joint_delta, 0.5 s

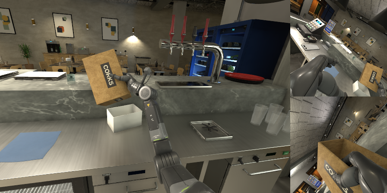R joints 45 43 23 84 -120 44 -116, 592 -554 1246, 82 54 16, 53 -84 11, 2, tips 17 38 124, 20 59 127, 5 51 125, -12 45 119, -28 52 109. L joints 92 29 -25 120 66 -90 114, 408 35 1352, 18 -93 -31, -98 -18 -1, 96, tips 15 12 123, 21 -106 124, 4 -106 125, -13 -107 122, -28 -104 102. Torso joints 263. Camera 80 -81 1392, 51 -79 -35, -83 -56 6

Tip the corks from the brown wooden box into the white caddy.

R532402514383688302278498t491534482i499473487m500497498r500500500l500500500 L500500501502501499501500
